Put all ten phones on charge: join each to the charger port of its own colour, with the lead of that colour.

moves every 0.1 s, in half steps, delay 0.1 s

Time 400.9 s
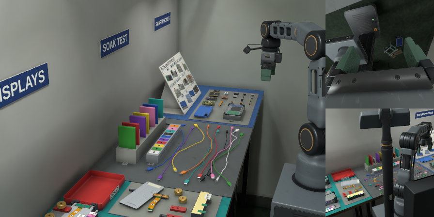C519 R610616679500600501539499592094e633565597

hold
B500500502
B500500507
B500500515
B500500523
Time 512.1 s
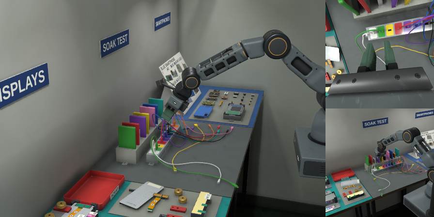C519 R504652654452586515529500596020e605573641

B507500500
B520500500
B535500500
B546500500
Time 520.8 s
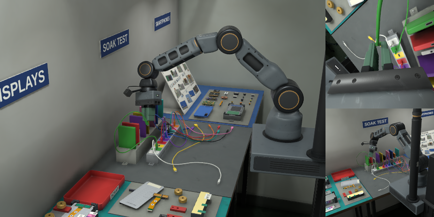C519 R481649644496591459417520551010e561575655

R422502533492464539500
R444512523495476526500
R466520513497490513500
R485516504
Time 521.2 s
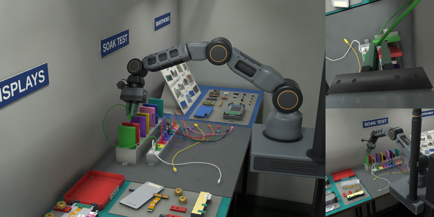C519 R467650651486587453405501530010e554586659

hold
hold
hold
R500502500
R500506500
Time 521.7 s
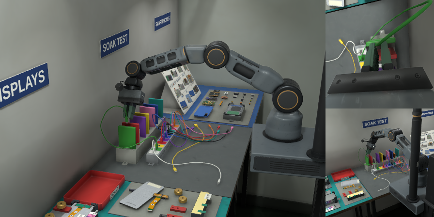C519 R465652651485587453405500530010e554587659

R500510500
R500510500
R498510501
R498508501
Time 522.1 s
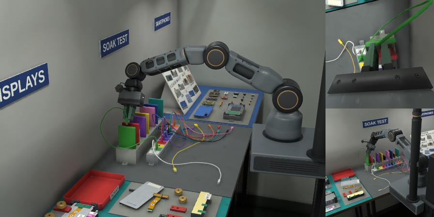C519 R465654651485587452405500530010e553588659

R500508500
R500508500
R500510500
R500510500
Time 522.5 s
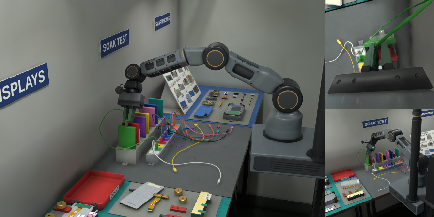C519 R465655651484587452405500530010e553588659

hold
hold
R500512500
R500518500501498498500
R500522500
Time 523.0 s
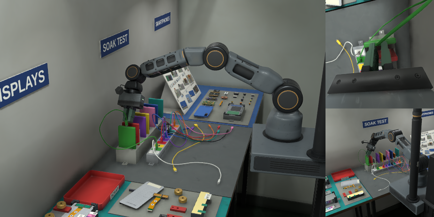C519 R465656651484586452405499530010e553589659

R500524500503500497500
hold
hold
R500508500
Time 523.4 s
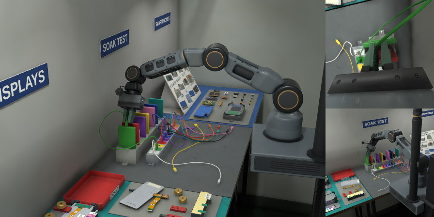C519 R465657651485586452405499530010e553589659

R500502500501500498510
R500500500500500500506
hold
hold
